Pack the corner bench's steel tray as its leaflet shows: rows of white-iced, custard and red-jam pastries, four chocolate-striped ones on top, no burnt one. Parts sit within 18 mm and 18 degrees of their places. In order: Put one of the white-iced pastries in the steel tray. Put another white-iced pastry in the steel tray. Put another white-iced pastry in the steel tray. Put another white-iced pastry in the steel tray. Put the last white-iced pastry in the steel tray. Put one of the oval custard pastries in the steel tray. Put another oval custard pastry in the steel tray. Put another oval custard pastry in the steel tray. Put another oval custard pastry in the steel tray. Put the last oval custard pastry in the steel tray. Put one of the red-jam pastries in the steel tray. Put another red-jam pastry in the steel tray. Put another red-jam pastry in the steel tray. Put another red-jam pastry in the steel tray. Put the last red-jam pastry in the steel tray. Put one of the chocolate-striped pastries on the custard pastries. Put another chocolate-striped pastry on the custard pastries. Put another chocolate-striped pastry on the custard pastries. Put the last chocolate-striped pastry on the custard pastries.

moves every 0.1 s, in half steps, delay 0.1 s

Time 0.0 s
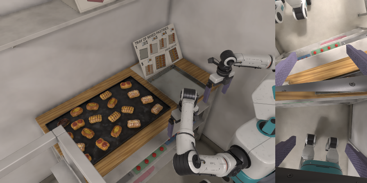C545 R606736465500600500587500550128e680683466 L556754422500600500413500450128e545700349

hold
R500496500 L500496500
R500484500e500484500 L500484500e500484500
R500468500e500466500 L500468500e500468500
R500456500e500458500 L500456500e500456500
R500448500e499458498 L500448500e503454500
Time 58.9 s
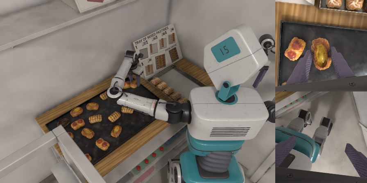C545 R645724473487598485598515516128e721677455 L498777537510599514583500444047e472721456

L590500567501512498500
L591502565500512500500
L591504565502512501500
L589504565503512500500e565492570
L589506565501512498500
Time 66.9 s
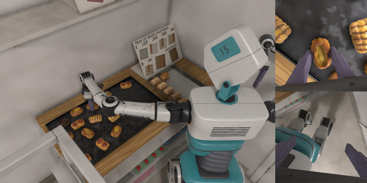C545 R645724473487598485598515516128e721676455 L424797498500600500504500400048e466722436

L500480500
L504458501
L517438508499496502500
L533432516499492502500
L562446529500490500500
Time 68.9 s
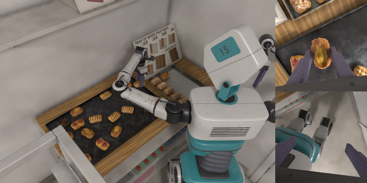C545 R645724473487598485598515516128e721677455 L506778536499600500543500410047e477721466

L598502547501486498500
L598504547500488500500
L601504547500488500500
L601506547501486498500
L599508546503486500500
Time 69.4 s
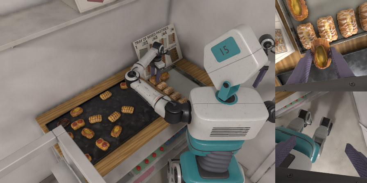C545 R645724473487598485598515516128e721677455 L533779549500600499554499416047e493721484

L599512546503488500500
L596516546501488498500
L589522543500488500500
L566530532502490501500
L544534522503492500500
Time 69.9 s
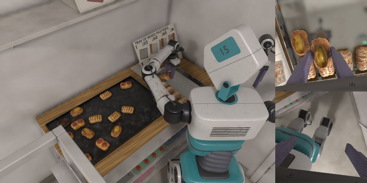C545 R645724473487598485598515516128e721677455 L559784561500600499564499423047e516722498

L520522511
hold
L500500500
hold
L500504500
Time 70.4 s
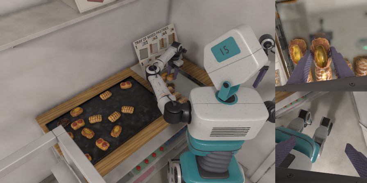C545 R645724473487598485598515516128e721677455 L563787563500600500566500425047e522723500

L499520502
L498540503500498500500
L498544503
L500536500
L503520500
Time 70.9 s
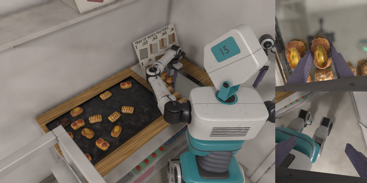C545 R645724473487598485598515516128e721677455 L562795564500600500566500425047e523727500

hold
L500500500
hold
L500500500500500500515
hold
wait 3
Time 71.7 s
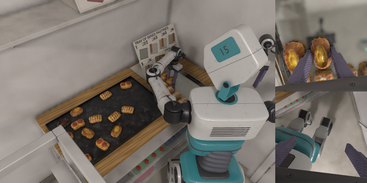C545 R645724473487598485598515516128e721677455 L562797563500600500566500425050e523728500

hold
L500496500
L498470499500498500500
L492442494498494499500
L469434475498484499500
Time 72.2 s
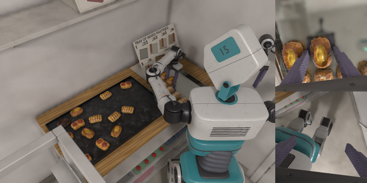C545 R645724473487598485598515516128e721677455 L562794563500600500567500425062e523727500

L442444454500474500500
L425460437500470500500
L418474430498468499500
L416482428497468500500
L416488428497468500500
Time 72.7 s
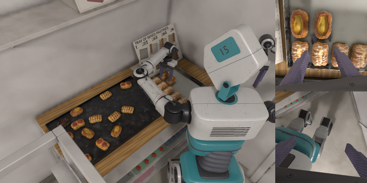C545 R645724473487598485598515516128e721677455 L547781551500600501582500442062e502722491

L415492427497468500500
L413494426497468500500
L415496427497468500500
L415496427497468500500
L415498427497468500500
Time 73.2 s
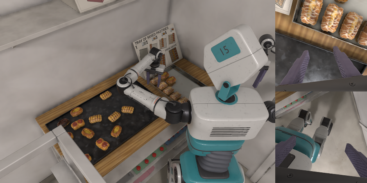C545 R645724473487598485598516516128e721677455 L524778531500600501595500469062e481722471

L416498428497470500500
L416498428497470500500
L416498428500468500500
L416500428500468500500
L416500428497468500500
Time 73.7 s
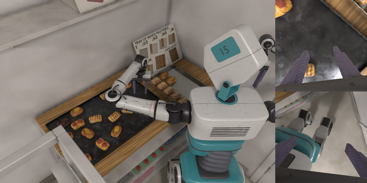C545 R645724473487598485598516516128e721677455 L501778512500600501600500499062e468721445

L416500428497468500500
L415500430499470502500
L415500430499470502500
L416500428500468500500e506496415
L416502428500468500500
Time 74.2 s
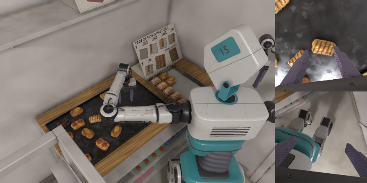C545 R645724473487598485598515516128e721677455 L478778492500600500596500528062e466718418

L416502428499470502500
L416504428497470500500
L417504431499468502500
L417506431499468502500e516500454
L416506428500470500500e516506457
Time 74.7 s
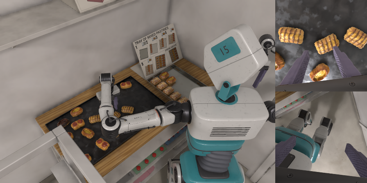C545 R645724473487598485598515516128e721677455 L456778473500600500583500555062e470716399

L416508428500470500500
L415510430499468502500
L418516432499468502500
L425520437499472502500
L442528451499476502500e505508491
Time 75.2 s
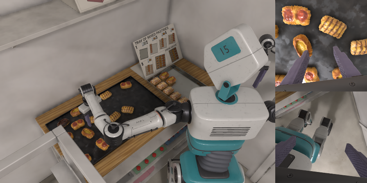C545 R645724473487598485598515516128e721676455 L433781453501600500563499577062e474716390

L462532467500482503500
L481520485500490503500
L494506495
hold
hold
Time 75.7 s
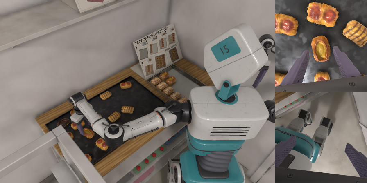C545 R645724473487598485598515516128e721676455 L424787445500600500552500585062e474717389

L503526500
L506548499500502500500
L504548501
L502536501
L500518500
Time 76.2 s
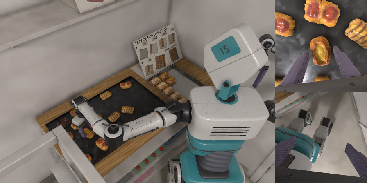C545 R645724473487598485598515516128e721676455 L425794445500600500553500585062e474718390

hold
L500500500
hold
L500500500500500500484
hold
hold
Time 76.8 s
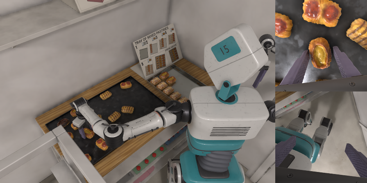C545 R645724473487598485598515516128e721676455 L425797445500600500553500585062e474718390

hold
hold
hold
hold
hold
L500480500
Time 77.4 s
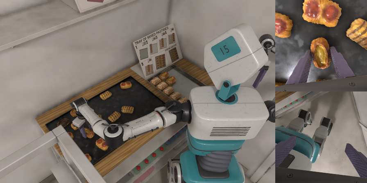C545 R645724473487598485598515516128e721676455 L425797445500600500553500585047e474718390

L502460501500502500500
L514444508500508500500e502494497
Re498500496 L531436519500514500500e502498497
L554446538498522499500e501498498
L573464553500528500500e497492508
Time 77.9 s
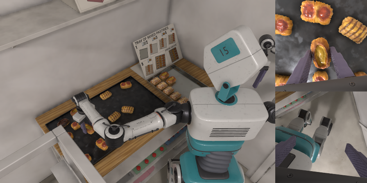C545 R645724473487598485598515516128e721677455 L428786447500600500558500582047e475717388

L585482560498530499500e495496509
L587486561498530499500e489504520
L587490561500532500500
L588494560501532498500
L589494561500530497500
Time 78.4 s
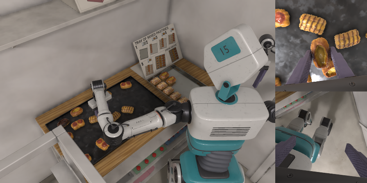C545 R645724473487598485598515516128e721676455 L450779463499600499578501562047e473716392

L588494563500530497500
L588496563501530498500e481508556
L588496563501530498500e481510562
L587498561501530498500e482508570
L588498560498530499500
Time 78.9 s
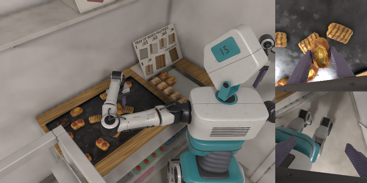C545 R645724473487598485598515516128e721676455 L474778480499600500593501537047e468717406

L587498561500530500500
L588500563501530498500
L588500563501530498500
L588500560501530498500
L587500561501532498500
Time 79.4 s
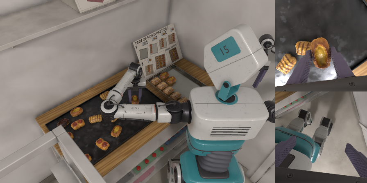C545 R645724473487598485598515516128e721676455 L498778497499600499600501510047e466719430

L587500561501532498500
L587500561501530498500
L587502561501530498500e538500600
L587502561500530500500
L588502563500530500500
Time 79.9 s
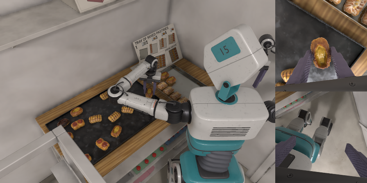C545 R645724473487598485598515516128e721676455 L522778514500600499598500480047e473721458

L589504561501530498500
L587504561501530498500
L587504561501530498500
L587506561501530498500
L587508561503530500500
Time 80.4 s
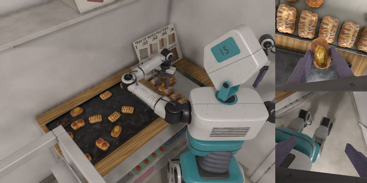C545 R645724473487598485598515516128e721676455 L546779531500600498588500453047e490722482

L587510561503530500500
L582516560503530500500
L576522555501528498500
L558528543501524498500
L539530528503518500500
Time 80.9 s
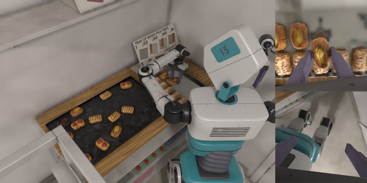C545 R645724473487598485598515516128e721676455 L568783547499600498572499431047e514723497

L519522515504510498500
hold
hold
hold
L498520503500498500500
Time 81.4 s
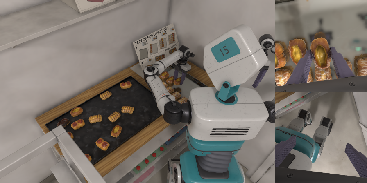C545 R645724473487598485598515516128e721676455 L574787550500600500566500424047e519725499

L498542503
L497546500
L499536502
L499520502
hold
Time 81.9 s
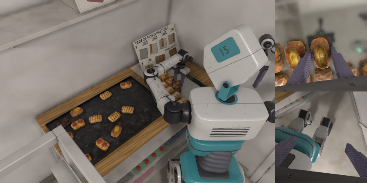C545 R645724473487598485598515516128e721676455 L573796551500600500566500425047e520729498

hold
hold
L500500500500500500515
hold
hold
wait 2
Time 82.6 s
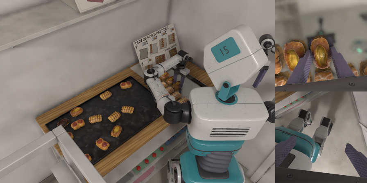C545 R645724473487598485598515516128e721676455 L573797551500600500566500425057e520729498

hold
L500494500
L498468499
L491442495
L460436486499500502500
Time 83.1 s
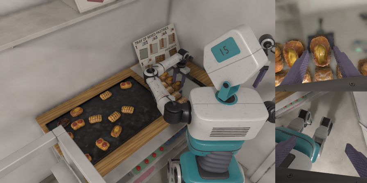C545 R645724473487598485598515516128e721676455 L573792551500600500566500425062e519728499

L429444474496500505500
L407460466496500505500
L399474460496500505500
L394484459495500503500
L396488461495500503500
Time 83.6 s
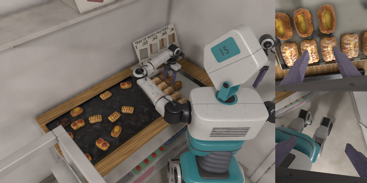C545 R645724473487598485598515516128e721677455 L551780543497600498566501425062e503722492

L396490461493500505500
L396492461495500506500
L394494459496500505500
L394496459495500503500
L396498461493500505500e452492441
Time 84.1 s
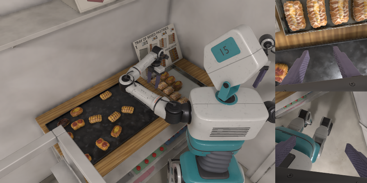C545 R645724473487598485598516516128e721677455 L522778532493600495566500425062e485721477

L396498461e458490441
L396496461496500505500
L393498461496500505500
L395498462496500505500
L396498461495500506500
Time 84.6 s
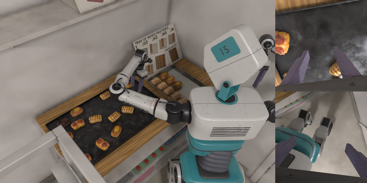C545 R645724473487598485598515516128e721676455 L494777521490599491566500425062e473720459

L396500461495500506500
L393500461496500505500
L393500461496500505500
L396500461496500505500
L396502461496500505500
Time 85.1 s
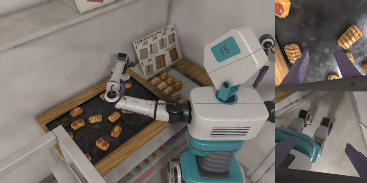C545 R645724473487598485598515516128e721676455 L465777510486598487566499425062e468720445

L395502462498500506500
L396502461498500506500
L396504461495500506500
L395506462495500506500
L395506462498500506500
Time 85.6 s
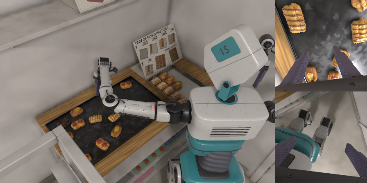C545 R645724473487598485598515516128e721676455 L436778499483597484566499425062e467720438

L396506461498500506500
L396510461498502506500
L398516465498502506500
L405520468497500508500
L427528475
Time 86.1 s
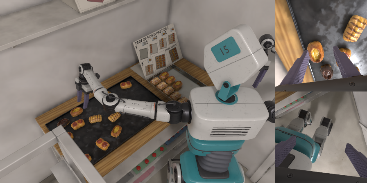C545 R645724473487598485598515516128e721676455 L408781488479596481565499424062e467720439

L451532484
L474520494499500504500
L492506501
hold
L500500500
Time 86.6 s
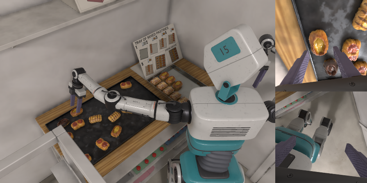C545 R645724473487598485598515516128e721676455 L399786485477595480566500424062e468722446

L500504500
L499518504
L499530507498500499500
L501534506
L502528501
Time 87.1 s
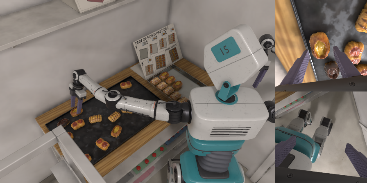C545 R645724473487598485598515516128e721676455 L399791486477595479566499425062e469723447

L505514494
L509504489
hold
L502502497
L502508501
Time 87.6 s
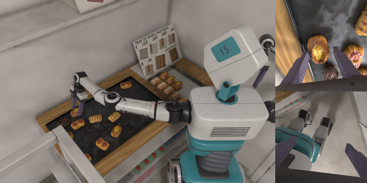C545 R645724473487598485598515516128e721676455 L400794484477595479566500424062e468724444

L500516500
L497516500e502496504
L498510503
L499502504
hold
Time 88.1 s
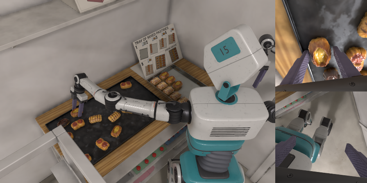C545 R645724473487598485598515516128e721676455 L400796485477595479566499424062e468724446

hold
L500500500500500500484
hold
hold
hold
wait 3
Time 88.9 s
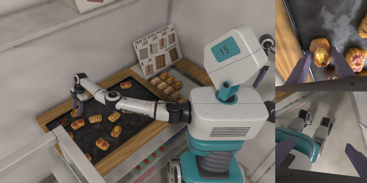C545 R645724473487598485598515516128e721676455 L400796485477595479566499425050e468724446

hold
hold
L500480500502500501500
L502458501
L517440504
L540434511
